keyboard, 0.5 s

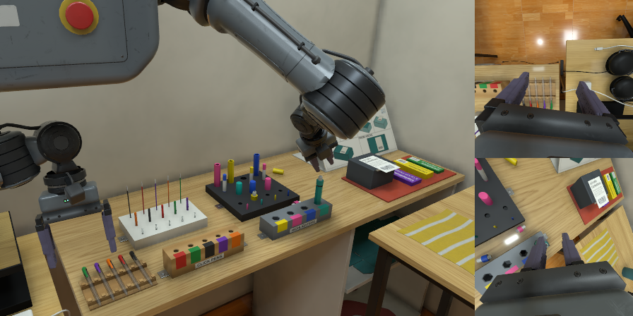R 250 450 1003, 35 80 48, 87 -47 16, 33. L -274 454 588, 15 97 -19, -93 7 -37, 94. Base. Camera 624, 1 40 92, 100 -2 0

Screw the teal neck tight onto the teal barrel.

R> a2 f21 s4 k28 q26 j9
